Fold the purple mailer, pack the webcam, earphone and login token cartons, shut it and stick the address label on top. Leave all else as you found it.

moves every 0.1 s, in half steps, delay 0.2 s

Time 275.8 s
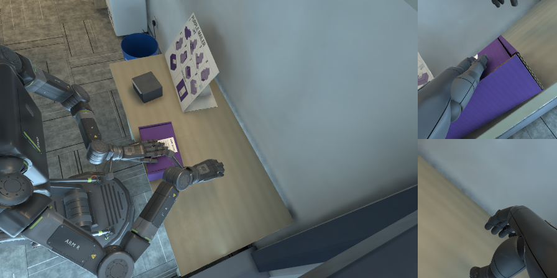C559 R532739348524596515583472549067t515506624i521588625m504587625r487588622l472590609e462705260 L468766369540591513413542473030t555396575i527356596m505345601r482354596l460377585e386737425

L503528501i500499499e501500497
L496522500i500500499m500502502
L496506500i500503503m500502503r500501502
L497488502i500504504
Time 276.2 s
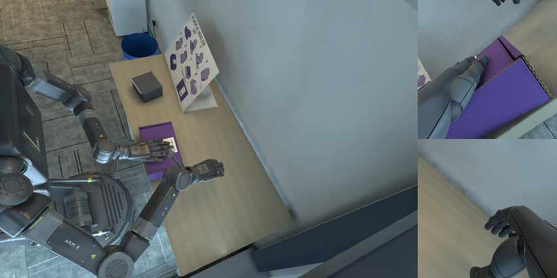C559 R532739348524596515582472549067t515506624i521588625m504587625r487588622l472590609e462705260 L473767371541590513414543473032t555396575i527354594m504344598r482353595l460376584e388736424

L508480505i500503503m500503504r501503503
L529484513i500502503m500504505r501503503
L533502512m500502502r500501501
L517524508
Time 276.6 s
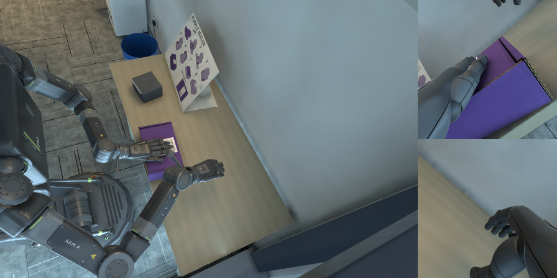C559 R532740348524596515583472549067t515506624i521588625m504587625r487588622l472590609e462705260 L474765371540591513413541473030t555396575i527357596m504345601r482354597l460377585e389735425

L501530502i500499500m501500500
Li500501501
L497508502e505496504
L497488502i500504504m501504505r500503504
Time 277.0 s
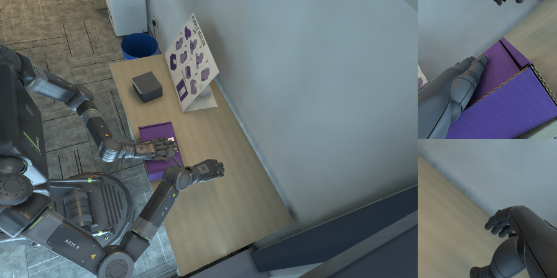C559 R532739348524596515582472549067t515506624i521588625m504587625r487588622l472590609e462705260 L479767372541590513414543473032t555396575i527354594m504344599r482353595l460377584e390735424

L497480502m501504505r500504505
Li500503504m501504504
Li500500501m500501501r500501500
L497496502i500499499m500499499r500499499
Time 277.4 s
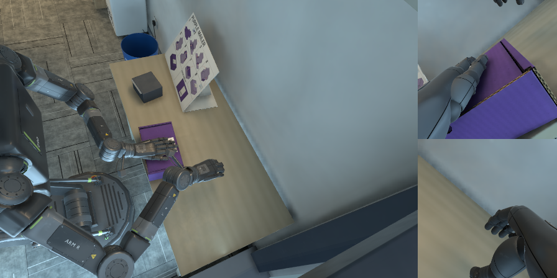C559 R532740348524596515583472549067t515506624i521588625m504587625r487588622l472590609e462705260 L478765372540591512413542473029t555396575i527357597m504347602r482355598l460377585e391734425

hold
L498490501r500499499
L492456498
L480418494500498500500e515490502
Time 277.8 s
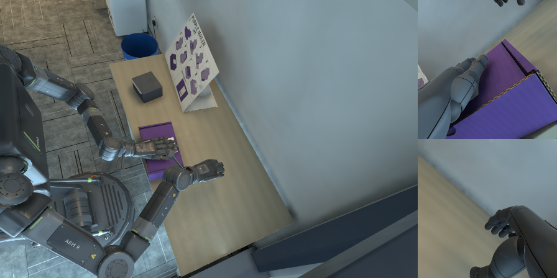C559 R532739348524596515583472549067t515506624i521588625m504587625r487588622l472590609e462705260 L478764372539591512413541473029t555396575i527357597m505347602r482355598l460377585e391734425

L459406487e513492499
L441412477e509500492
L431416472e508504483
L435424474e511504477
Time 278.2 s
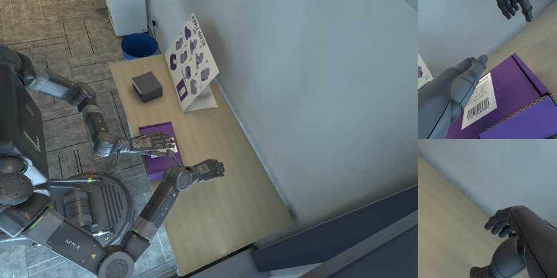C559 R532739348524596515583472549067t515506624i521588625m504587625r487588622l472590609e462705260 L474751371539591512413541472029t555396575i527357597m505347602r482355597l460377585e393733425

L457452484e508502483
L482482494
hold
hold
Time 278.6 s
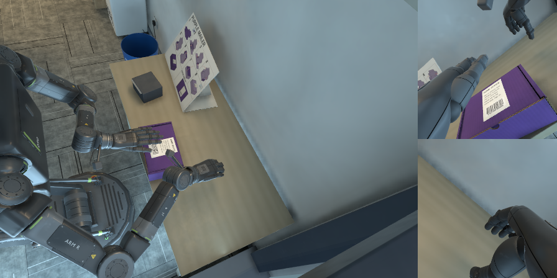C559 R532739348524596515583472549067t515506624i521588625m504587625r487588622l472590609e462705260 L463738366539591512413541472029t555396575i527357597m505347602r482355597l460377585e395733422

hold
hold
hold
L497498499
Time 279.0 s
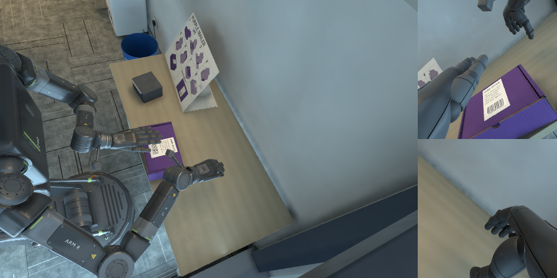C559 R532739348524596515583472549067t515506624i521588625m504587625r487588622l472590609e462705260 L462737366539591513413541472029t555396575i527357597m505347602r482355597l460377585e395733421

hold
hold
hold
L498498501
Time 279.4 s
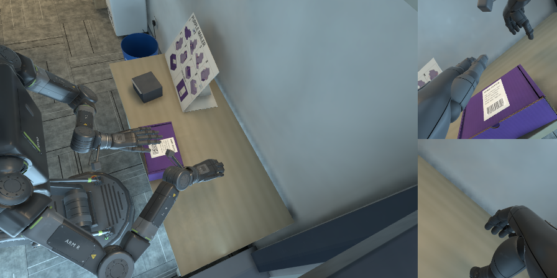C559 R532739348524596515583472549067t515506624i521588625m504587625r487588622l472590609e462705260 L462737366539591513413541472029t555396575i527357597m505347602r482355597l460377585e395733421

hold
hold
hold
hold
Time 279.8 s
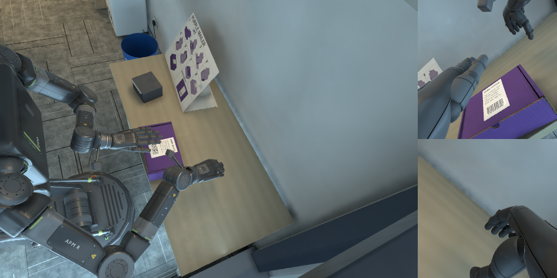C559 R532739348524596515583472549067t515506624i521588625m504587625r487588622l472590609e462705260 L462737366539591513413541472029t555396575i527357597m505347602r482355597l460377585e395733421

done
